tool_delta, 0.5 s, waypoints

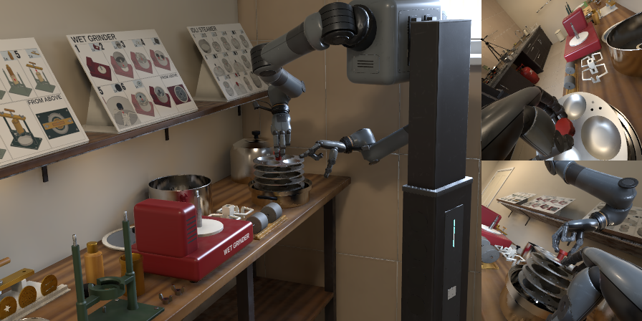R 246 551 2294, -62 75 -24, -77 -64 -3, 72, tips 17 -13 122, 29 108 123, 6 44 75, -13 40 67. L 116 489 2266, 0 100 6, -5 -6 100, 27, tips 18 -25 123, 26 -69 125, 6 -67 124, -14 -42 56. Base. Camera 1473, -1 22 97, 100 4 0

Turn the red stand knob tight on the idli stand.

R498498502501500501498t500501500i500497500m500500500r500500500 L500501500500500501511t500507500i500494500m500493500r500500500 B500500500
